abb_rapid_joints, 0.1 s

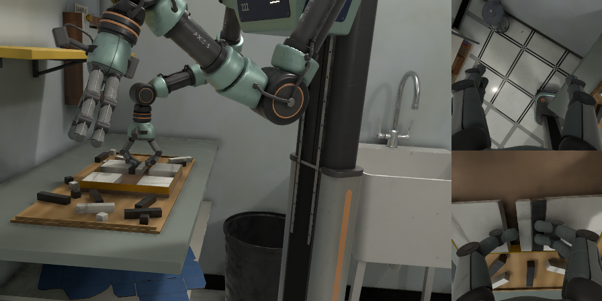R joints -25 39 97 37 -71 33, 286 -437 42, 0 0 -100, 88 -47 0, 24, tips 0 -22 130, 12 20 131, -12 20 131. L joints 16 -7 110 -17 -104 83, 546 243 289, 36 16 -92, 3 -99 -16, 126, tips 0 75 145, 12 -74 147, -12 -74 147. Torso joints 912. Base. Camera 614 866 410, -43 -88 -22, -90 42 6
T_ROB_R: MoveAbsJ [-24.8,39.4,97.1,37.5,-70.6,32.6], vmax, fine, tool0;
T_ROB_R: g_MoveTo 24.2;
T_ROB_R: Set_thumb [0.0,-21.7,129.7];
T_ROB_R: Set_index [11.5,19.8,131.0];
T_ROB_R: Set_middle [-11.5,19.6,130.7];
T_ROB_L: MoveAbsJ [16.2,-7.2,110.0,-16.7,-104.2,83.4], vmax, fine, tool0;
T_ROB_L: g_MoveTo 126.1;
T_ROB_L: Set_thumb [0.0,75.1,145.4];
T_ROB_L: Set_index [11.5,-74.1,146.5];
T_ROB_L: Set_middle [-11.5,-74.1,146.5];
Set_torso [911.7];
Set_base [0.0,0.0,0.0];

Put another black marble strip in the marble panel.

T_ROB_R: MoveAbsJ [-25.1,39.9,97.4,37.8,-70.5,32.8], vmax, fine, tool0;
T_ROB_R: g_MoveTo 24.5;
T_ROB_R: Set_thumb [0.0,-21.5,129.7];
T_ROB_R: Set_index [11.5,20.8,130.9];
T_ROB_R: Set_middle [-11.5,19.8,130.6];
Set_base [-0.2,0.0,0.0];
